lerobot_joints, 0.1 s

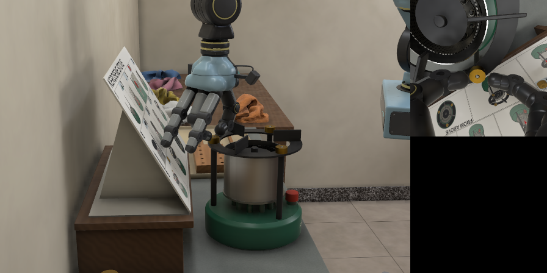R joints -49 30 -6 101 5 47 -30, 533 472 1022, 1 2 -100, 34 94 3, 26, tips 0 -26 157, 30 122 159, 0 23 160, -30 123 158. Torso joints 521. Base. Camera 241 1598 1369, 25 -92 -29, -96 -27 0
{"j1.pos": -49.2, "j2.pos": 30.2, "j3.pos": -6.0, "j4.pos": 101.4, "j5.pos": 5.0, "j6.pos": 47.3, "j7.pos": -29.8, "grip.pos": 17, "thumb_x.pos": 0.0, "thumb_y.pos": -25.9, "thumb_z.pos": 157.4, "index_x.pos": 30.3, "index_y.pos": 122.3, "index_z.pos": 159.0, "middle_x.pos": 0.0, "middle_y.pos": 23.1, "middle_z.pos": 160.1, "ring_x.pos": -30.3, "ring_y.pos": 122.9, "ring_z.pos": 158.4, "t1.pos": 521.5, "forward.pos": 0.0, "left.pos": 0.0, "turn_left.pos": 0.0}

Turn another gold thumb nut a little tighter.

{"j1.pos": -45.6, "j2.pos": 30.1, "j3.pos": -1.6, "j4.pos": 101.3, "j5.pos": 2.4, "j6.pos": 47.5, "j7.pos": -43.7, "grip.pos": 17, "thumb_x.pos": 0.0, "thumb_y.pos": -25.9, "thumb_z.pos": 157.5, "index_x.pos": 30.3, "index_y.pos": 124.0, "index_z.pos": 156.8, "middle_x.pos": 0.0, "middle_y.pos": 23.5, "middle_z.pos": 160.7, "ring_x.pos": -30.3, "ring_y.pos": 123.6, "ring_z.pos": 157.6, "t1.pos": 521.5, "forward.pos": 0.1, "left.pos": 0.1, "turn_left.pos": 0.0}
